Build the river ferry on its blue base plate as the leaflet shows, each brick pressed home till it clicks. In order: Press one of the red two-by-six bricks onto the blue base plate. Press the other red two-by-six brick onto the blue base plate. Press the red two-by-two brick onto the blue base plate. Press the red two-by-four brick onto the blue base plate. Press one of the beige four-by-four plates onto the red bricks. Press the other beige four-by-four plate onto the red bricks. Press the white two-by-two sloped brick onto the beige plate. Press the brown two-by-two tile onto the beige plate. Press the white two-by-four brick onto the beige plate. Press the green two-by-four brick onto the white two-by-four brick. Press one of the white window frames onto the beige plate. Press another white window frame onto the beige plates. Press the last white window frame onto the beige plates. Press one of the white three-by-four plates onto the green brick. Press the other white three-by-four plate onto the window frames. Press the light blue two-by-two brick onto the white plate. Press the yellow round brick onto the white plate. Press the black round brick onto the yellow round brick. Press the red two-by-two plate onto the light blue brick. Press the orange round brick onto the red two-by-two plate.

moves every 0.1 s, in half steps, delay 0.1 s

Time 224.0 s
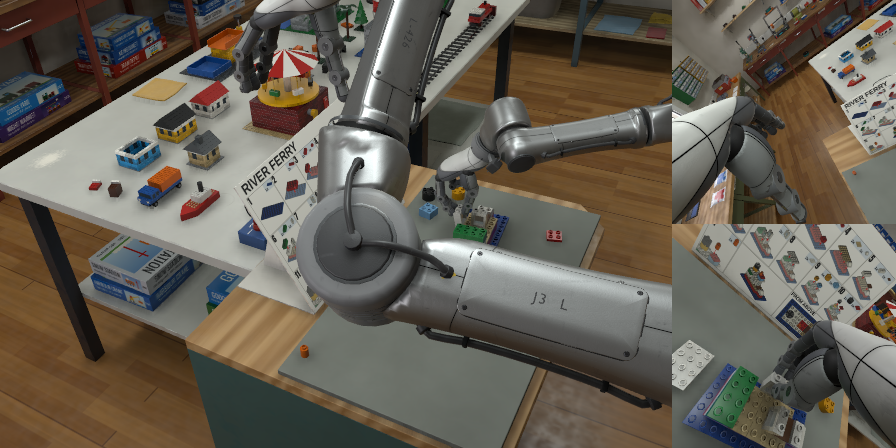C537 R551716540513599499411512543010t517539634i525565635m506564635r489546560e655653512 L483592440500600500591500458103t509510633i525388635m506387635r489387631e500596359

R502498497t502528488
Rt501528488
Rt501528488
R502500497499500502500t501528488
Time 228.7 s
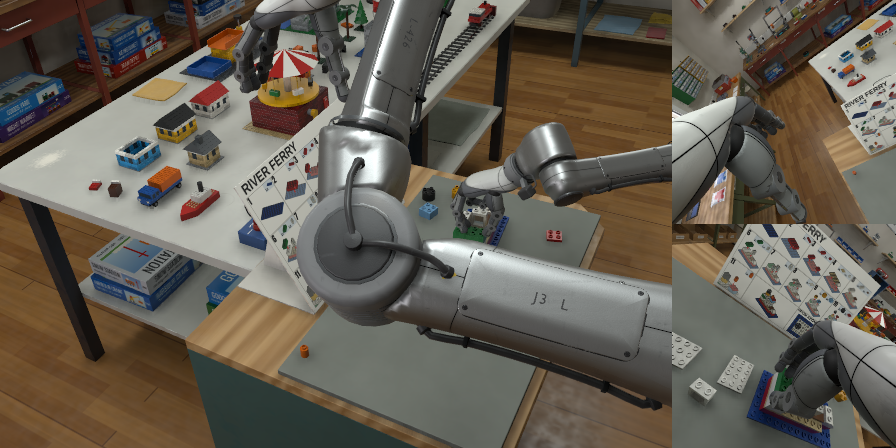C537 R556712514497600501415497552027t515529634i525572636m507573635r489543571e669664502 L483592440500600500591500458103t509510633i525388635m506387635r489387631e500596359

R503516408500512497500
R503518428500508497500
R503518451500506497500
R502516468
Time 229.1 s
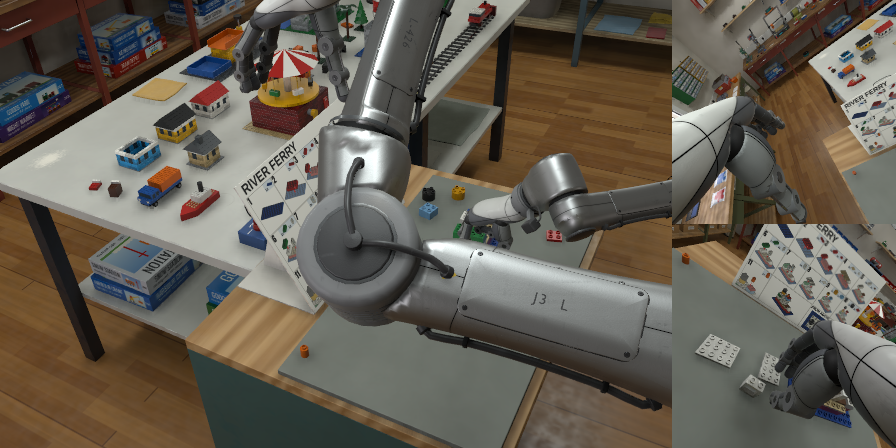C537 R557715498499600501419499559027t515529634i525572636m507573635r489543571e667675493 L483592440500600500591500458103t509510633i525388635m506387635r489387631e501596359

R502516481
R502510491
R501504496
hold
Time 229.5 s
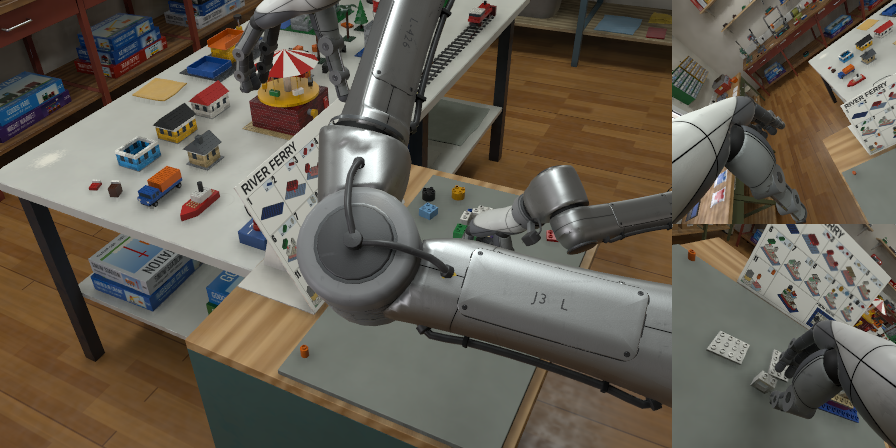C537 R557718495499600500420499559027t515529634i525572636m507573635r489543571e666678490 L483592440500600500591500458103t509510633i525388635m506387635r489387631e501596359

hold
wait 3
R503498500
hold
hold
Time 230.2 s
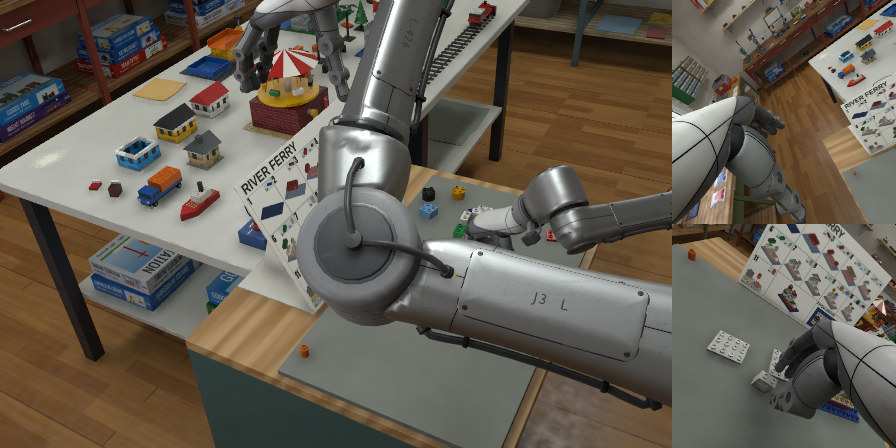C537 R557719495499600500420499559027t515529634i525572636m507573635r489543571e666678490 L483592440500600500591500458103t509510633i525388635m506387635r489387631e501596359

hold
R492502497
R482506496
R477516497
R478522498
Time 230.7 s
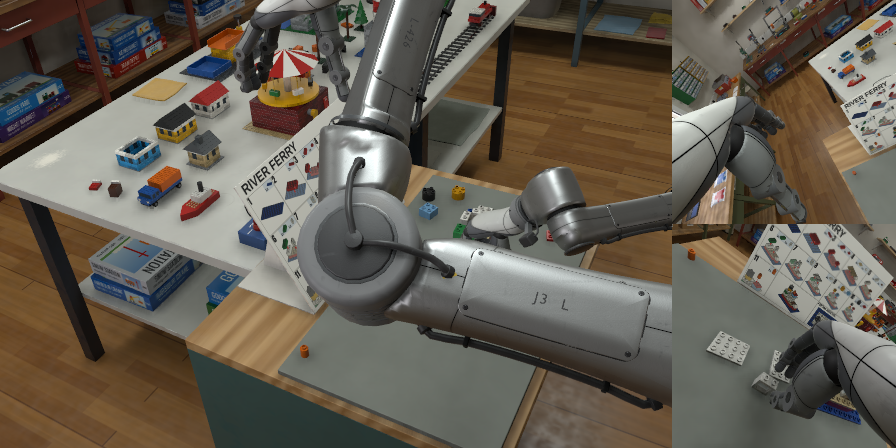C537 R556719495499600500420499559027t515529634i525572636m507573635r489543571e664678489 L483592440500600500591500458103t509510633i525388635m506387635r489387631e501596359

R487524497
R497522498
R502518497500502500500
R502512497
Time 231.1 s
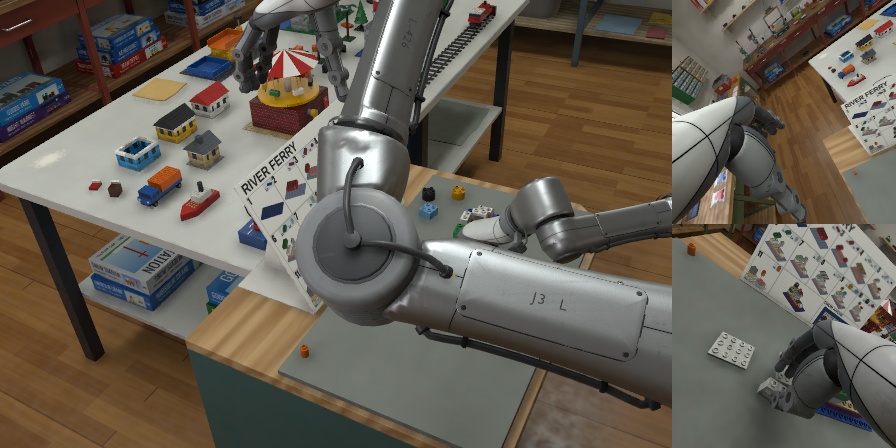C537 R552725495500600500419500559027t515529634i525572636m507573635r489543571e662680488 L483592440500600500591500458103t509510633i525388635m506387635r489387631e501596359

R500508497e495498503
R500506497t500501500i500498500m500499500e495496506
R501504498t501504500i500494500m500495500e496498502
Re496502499
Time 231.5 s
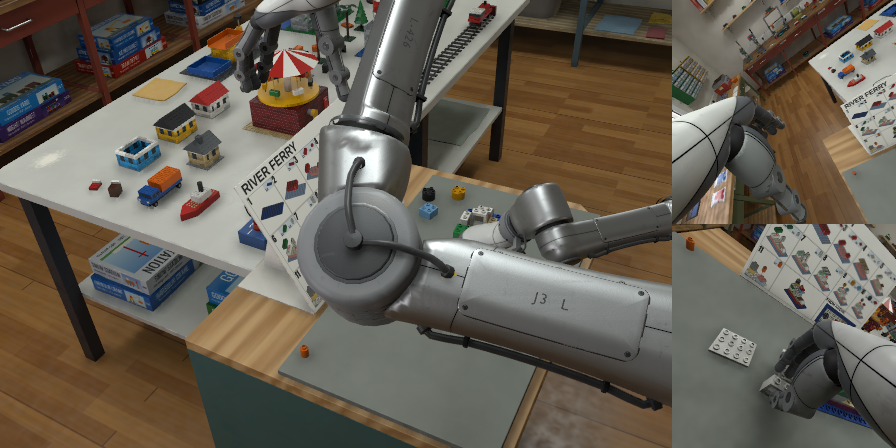C537 R552727495500600500420500560026t515529634i525572636m507572635r489543571e661680488 L483592440500600500591500458103t509510633i525388635m506387635r489387631e501596359

R502500497t501504500i500494500m500495500
Rt500503500i500494499m500495500
R500498497t500503500i500494499m500495500
Rt500503500i500494500m500495500
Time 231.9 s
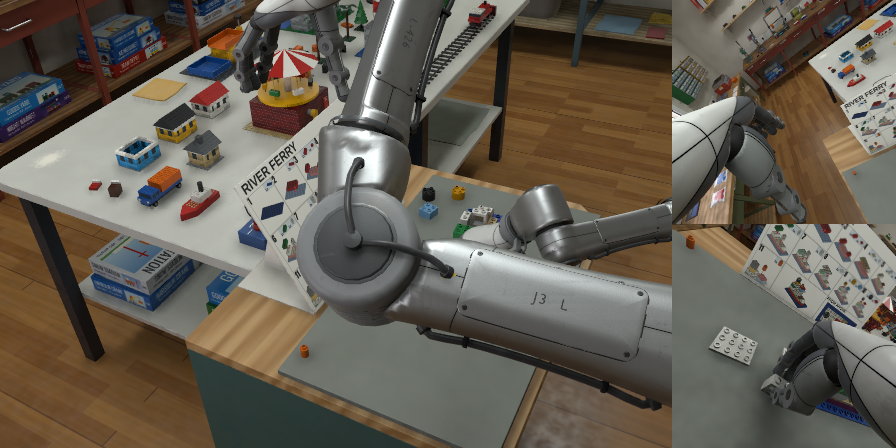C537 R553728495500600500420500560015t516534634i525564636m507566635r489543571e662681487 L483592440500600500591500458103t509510633i525388635m506387635r489387631e501596359

Rt500501500i500501500m500499500
Rt501512497i499496498m500496498r500500498
R502496497t502523492i498491496m500491495r500500497
R502488497t503529488i497486494m499487493r500500497
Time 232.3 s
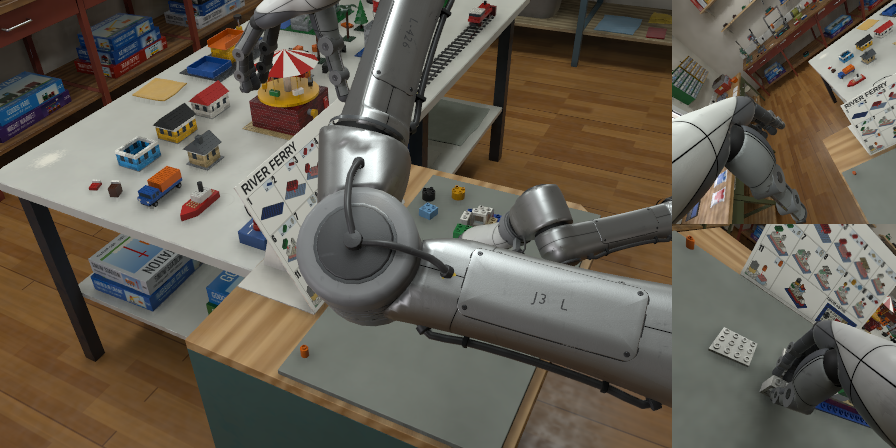C537 R552728495500600500420500560013t516534634i526562635m507564636r489543571e662681487 L483592440500600500591500458103t509510633i525388635m506387635r489387631e501596359

R503476500t503527488r500500497
R505464507502498501500t503527489i497484494m499486494r500500497
R509454517503496502500t503527490r500500497
R517442536505494504500t502527490r500500497
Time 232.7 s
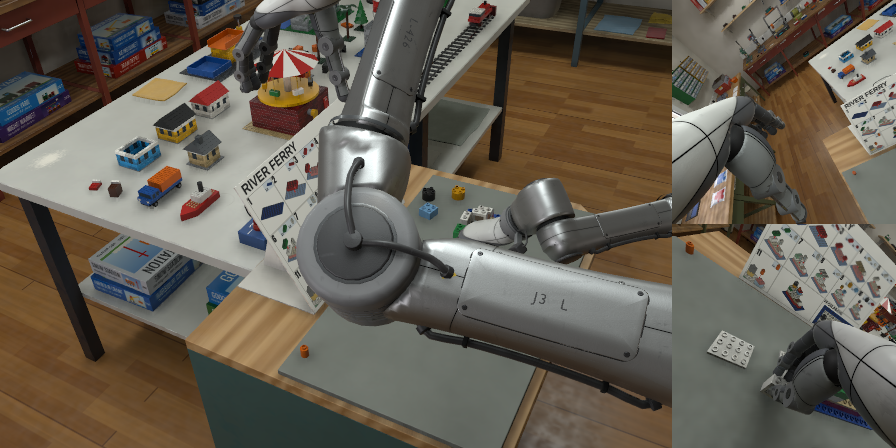C537 R553724495499600500420499560010t516537633i525563635m506563635r489543567e662679489 L483592440500600500591500458103t509510633i525388635m506387635r489387631e501596359

R525434555506490505500t503527489r500501497
R535432576509488507500t503528489m499487493r500501497
R542438589510486510500t503528488r500501497
R547454598511484511500t502528488r500501498e569416539
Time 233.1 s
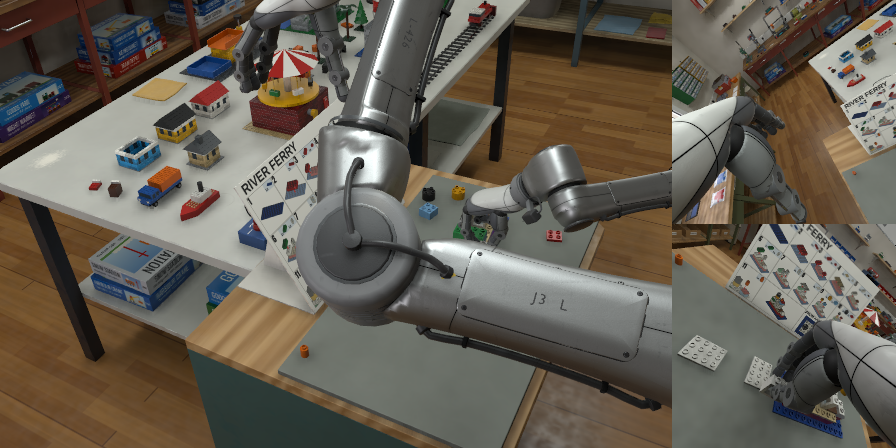C537 R557711507495600505416494554010t516536634i525562635m507563635r489544563e670670497 L483592440500600500591500458103t509510633i525388635m506387635r489387631e501596359

R546474600511484511500t502528489e565424528
R540510582510486510500t502527489r500502499
R527540557507490508500t502527489
R513550528t502528489
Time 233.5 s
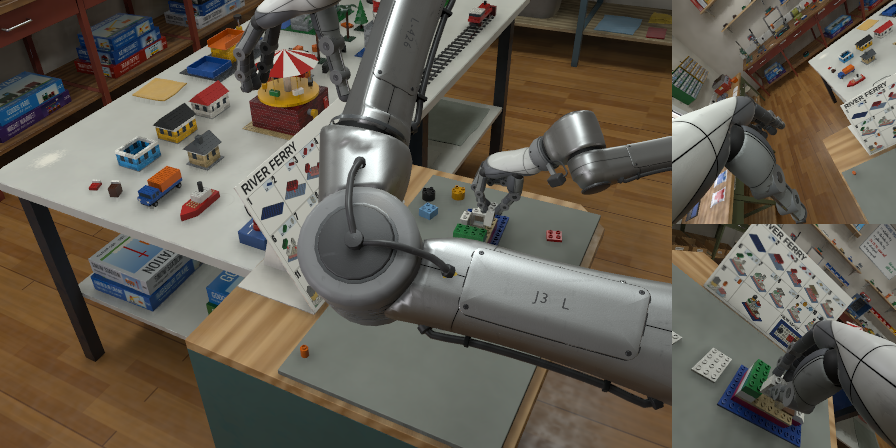C537 R566706527487599511412484544010t516536634i525562635m507563635r489545561e683655502 L483592440500600500591500458103t509510633i525388635m506387635r489387631e500596359

R505544507t502528489
R502530497t502528489
R501520496t502527489
R502510497t502528489
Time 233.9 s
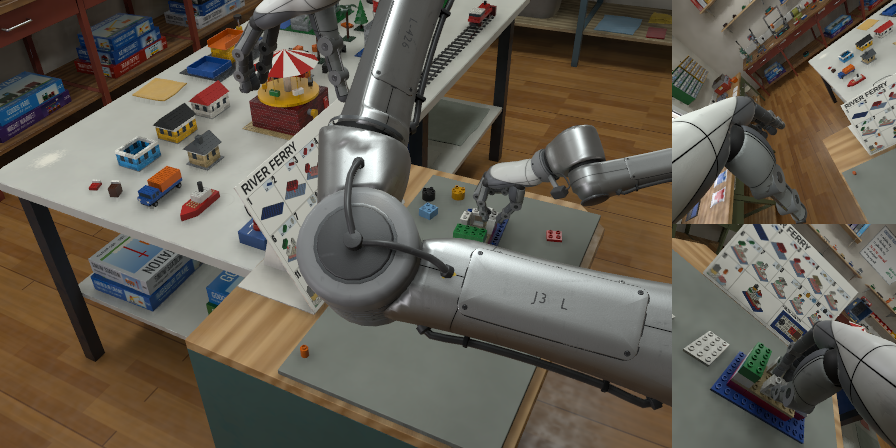C537 R567716531485598512411482542010t516536634i525562635m507563635r489547560e684659499 L483592440500600500591500458103t509510633i525388635m506387635r489387631e500596359

Rt502528489
Rt502528489
Rt502528489
Rt502528489
Rt502528489
R500496497t502528489
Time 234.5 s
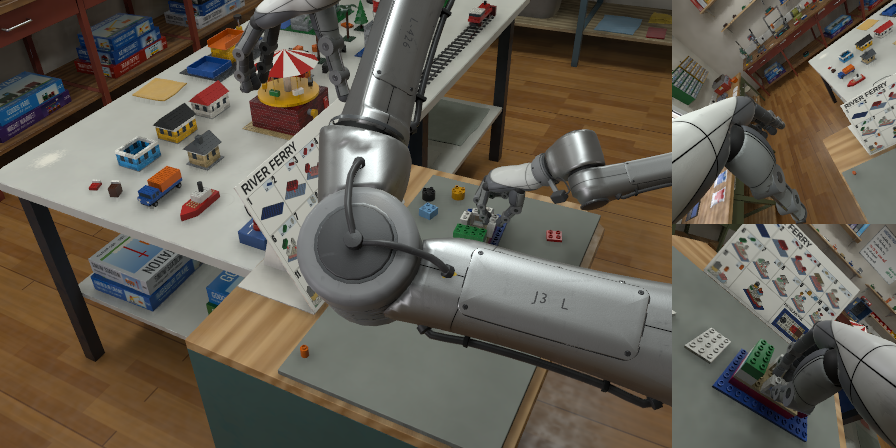C537 R568717531485598512411481542010t516536634i525562635m507563635r489547560e684660498 L483592440500600500591500458103t509510633i525388635m506387635r489387631e501596359

Rt502528489
Rt502528489
Rt502528489m499487494
Rt502528489
Rt502528489
R500500500499500502500t502528489
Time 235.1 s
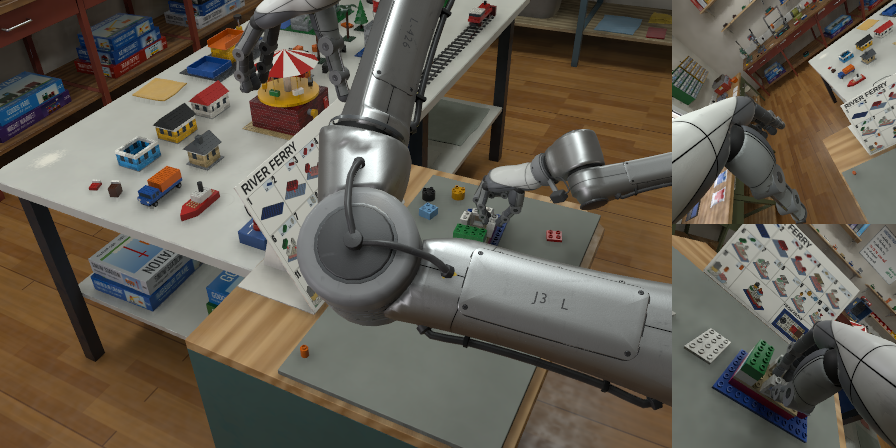C537 R567717531485598512411481542010t516536634i525562635m507563635r489547560e684660498 L483592440500600500591500458103t509510633i525388635m506387635r489387631e501596359

R498506506493498502500t502528489
R497508508493498502500t502527489
R499506504t502527489
R499504502497500500500t502527489
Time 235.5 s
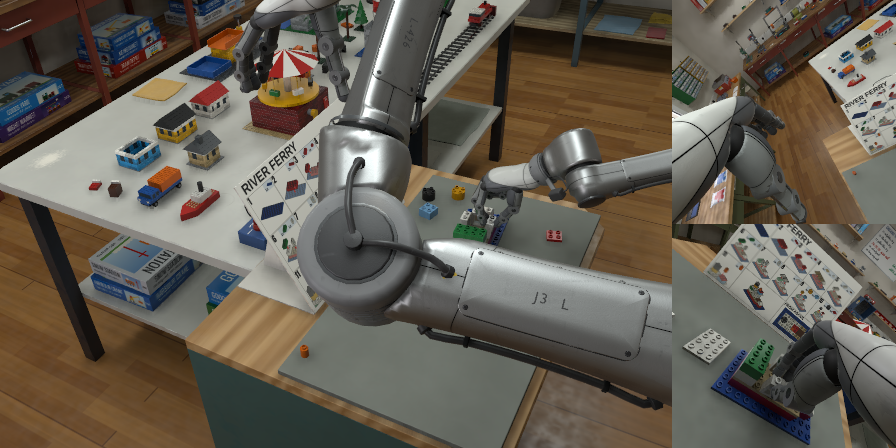C537 R567719532484598509411482542010t516536634i525562635m507563635r489547560e683659500 L483592440500600500591500458103t509510633i525388635m506387635r489387631e501596359

R498500506495500496500t502527489
R494500508492500491500t502527489
R490502510487500484500t502527489
R493504505485500483500t502527489
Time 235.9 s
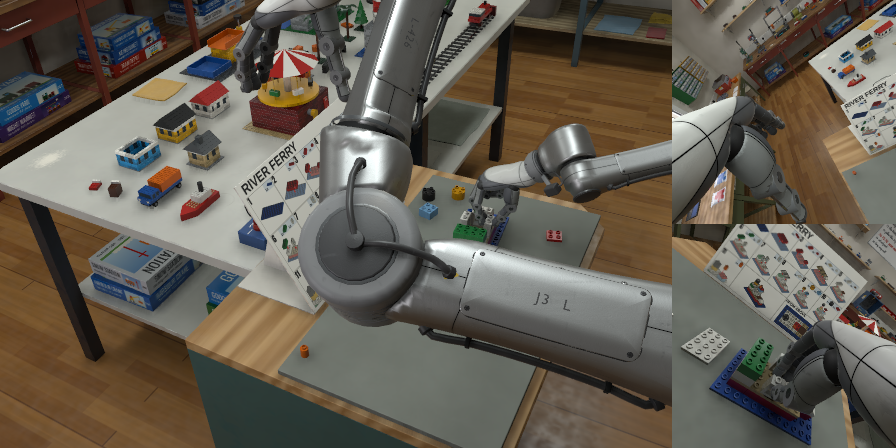C537 R566719534488599504410487542010t516536634i525562635m507563635r489547560e681656503 L483592440500600500591500458103t509510633i525388635m506387635r489387631e500596359

R499506502490500487500t502527489
R502504497495500493500t502527489
Rt501527489
Rt501527489
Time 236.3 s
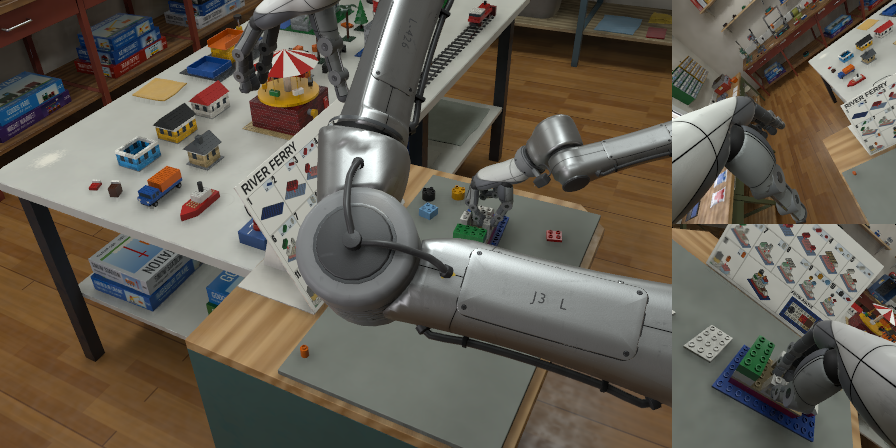C537 R565720534496600497410497543010t516537634i525562636m507563635r489547560e676651508 L483592440500600500591500458103t509510633i525388635m506387635r489387631e501596359

Rt501527489
Rt501527489
Rt500514495i499492497m499493497
R501498496t500501500i500500501m500499500
Rt500499500i500501500m500501500
hold
R501498498t500500499i500501499m500501499
Rt500499500
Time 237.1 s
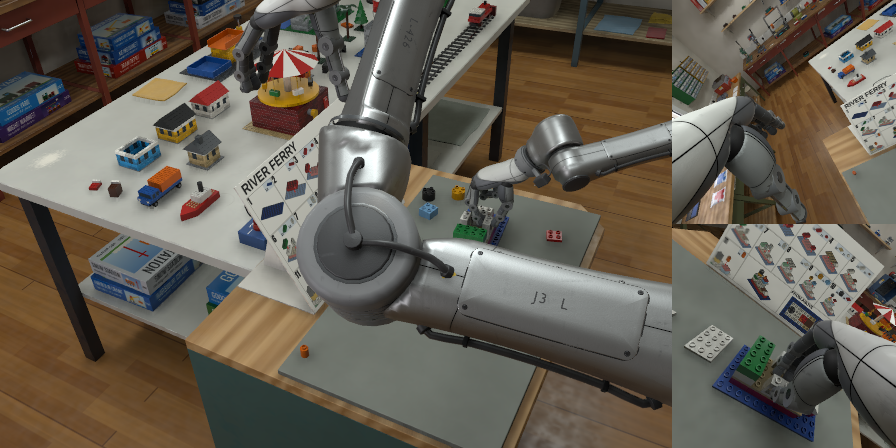C537 R565720534496600497410497543013t516535634i525564636m507564636r489547560e676651508 L483592440500600500591500458103t509510633i525388635m506387635r489387631e500596359

Rt499496500i499505500m500505500
Rt499495500i500506500m500505500r500498505
Rt499497500i500504500r500497507
R501492496t500500501r500497507
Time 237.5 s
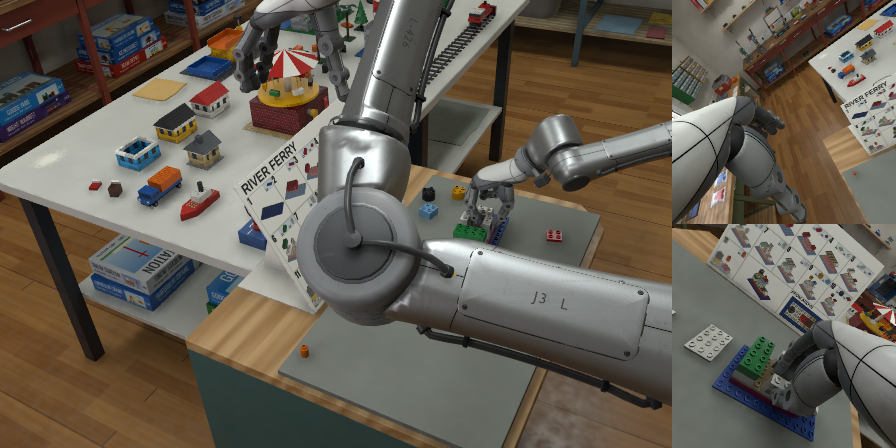C537 R565720534496600497410497543021t515531634i525568636m507568635r489546561e676651508 L483592440500600500591500458103t509510633i525388635m506387635r489387631e500596359

R501484496t500501500r500499506
R502478497
R501476498t500501500r500500503
R501476498
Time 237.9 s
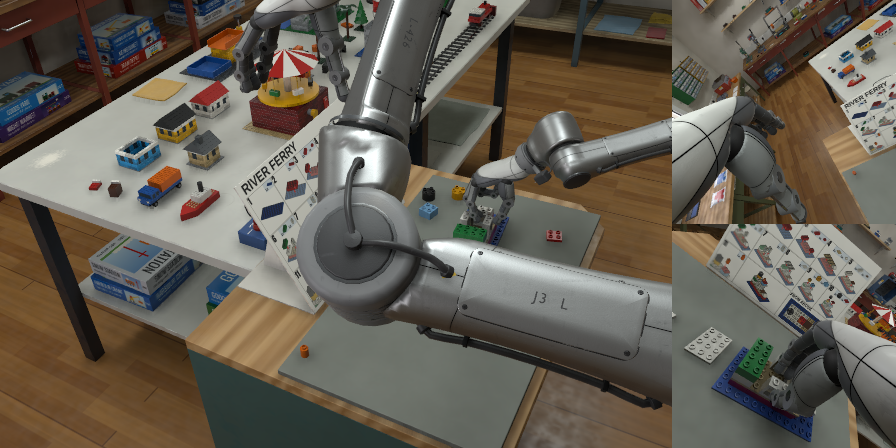C537 R565718534496600498410497543022t515531634i525570636m507570635r489543570e676649509 L483592440500600500591500458103t509510633i525388635m506387635r489387631e500596359

R500480497
R501486496
hold
hold
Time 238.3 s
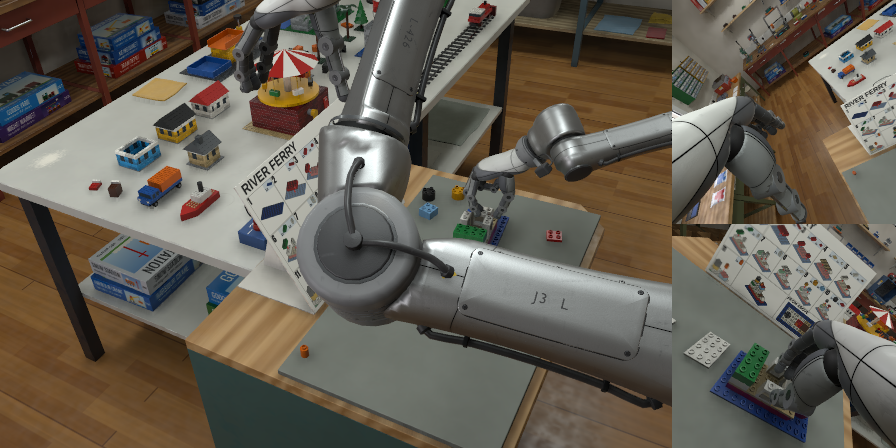C537 R565714534496600498410497543022t515532634i525570636m507570635r489543571e677647510 L483592440500600500591500458103t509510633i525388635m506387635r489387631e500596359

hold
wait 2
Rt499496501i500506502m499496498
Rt497483502i498520503m498483485
Rt495469501i496531501m499476464
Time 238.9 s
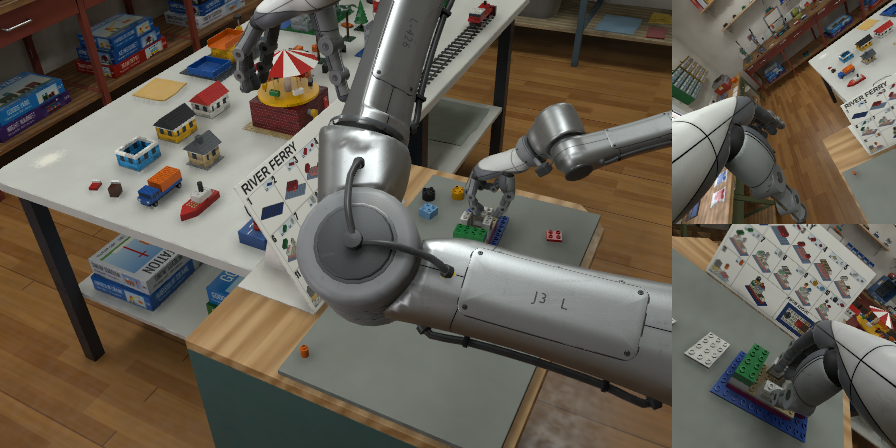C537 R565714534496600497410497543025t515530635i525573637m507567634r489543571e677647510 L483592440500600500591500458103t509510633i525388635m506387635r489387631e500596359

Rt494465498i492533497m500481457
Rt496474497i494523496m501495467
Ri495512497m501500483
Rm501500493
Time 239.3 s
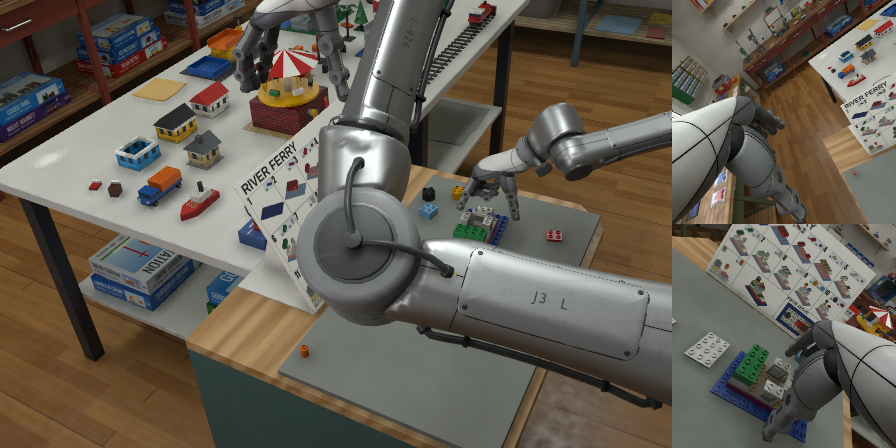C537 R565714534496600497410497543069t509493634i518610635m506546587r489543571e677647510 L483592440500600500591500458103t509510633i525388635m506387635r489387631e500596359

Rm500500495
R500496497t500502500i499498500
R495494491t501506501i500495501
R488492483t501508501i500493501
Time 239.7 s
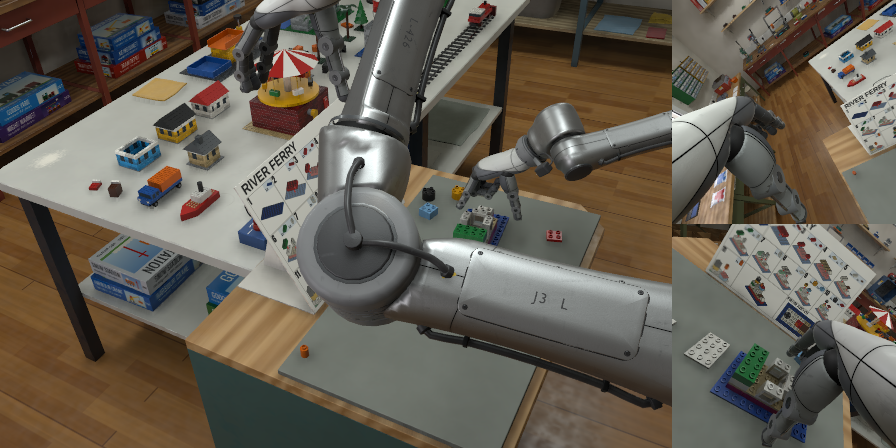C537 R565714534496600497410497543069t509492633i516608635m506547581r489543571e677647510 L483592440500600500591500458103t509510633i525388635m506387635r489387631e500596359

R477494471501502498500t501510500i500493499
R467498461t502510500
R451506446502502497500t502509499i500497498
R440516435502504497500t502509495i500496499
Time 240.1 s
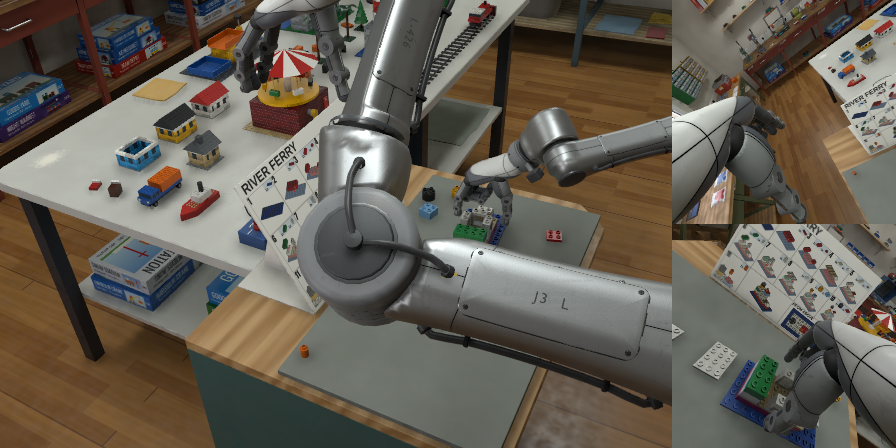C537 R560714528497600498410498544052t511504634i516598636m506547581r489543571e673651509 L483592440500600500591500458103t509510633i525388635m506387635r489387631e500596359

R439528432502504497500t502510492i500493497
R447536438502502497500t502509491i500490493
R462536455502502497500t501504495i500490490
R478532473t501503496i500496495
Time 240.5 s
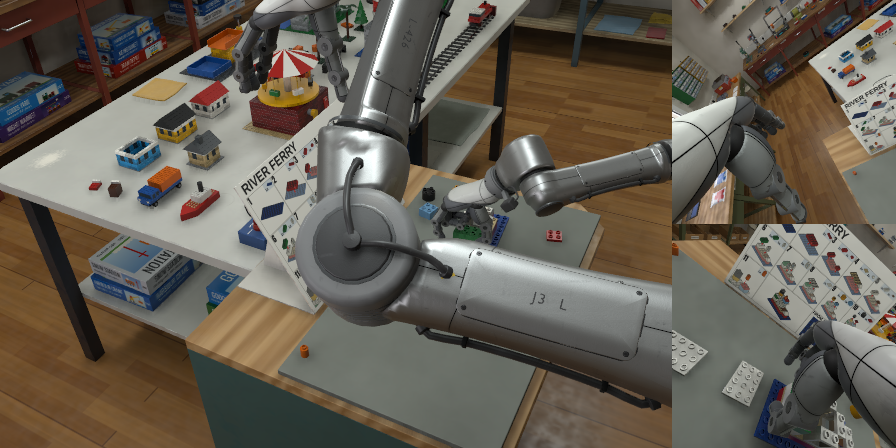C537 R547720515499600500411499545035t514516625i516588630m506547581r489543571e661663504 L483592440500600500591500458103t509510633i525388635m506387635r489387631e500596359

R493524487t500501499i500498497
R498516493t500504501i501497501m500500499r500500499
R501508496t500498502i500499499r500501500
Rt500500501i500499500
